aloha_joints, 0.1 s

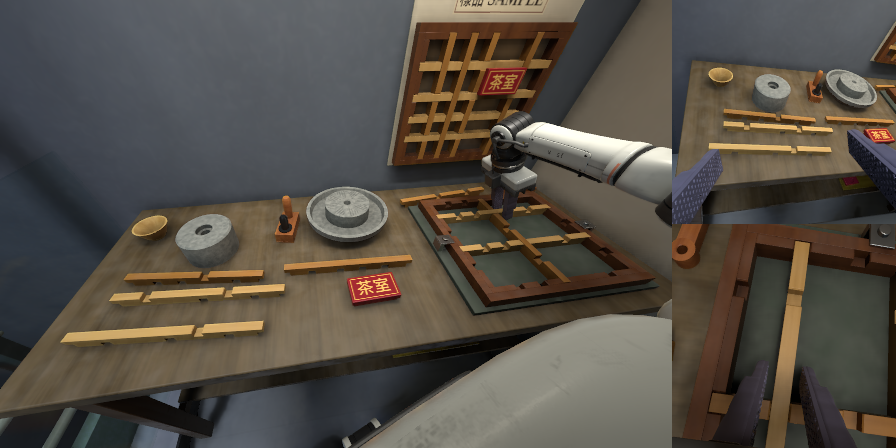R joints 88 78 -93 71 -113 90 101, 396 -697 835, -12 -39 -91, -96 30 0, 33. L joints -15 66 88 129 -52 101 27, 274 334 1132, 64 -54 -55, -39 -84 37, 128. Torso joints 272. Base. Head -26 42. Camera 145 -36 1247, 67 -32 -67, -43 -90 0
[-0.267, 1.153, 1.532, 2.251, -0.915, 1.756, 0.479, 1.00, 1.539, 1.363, -1.615, 1.244, -1.967, 1.579, 1.766, 0.26, 0.272, 0.000, 0.000, 0.000, -0.448, 0.736]

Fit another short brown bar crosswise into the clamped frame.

[-0.267, 1.152, 1.532, 2.252, -0.915, 1.756, 0.478, 1.00, 1.582, 1.370, -1.583, 1.256, -1.979, 1.635, 1.738, 0.26, 0.272, 0.000, 0.000, 0.000, -0.448, 0.736]
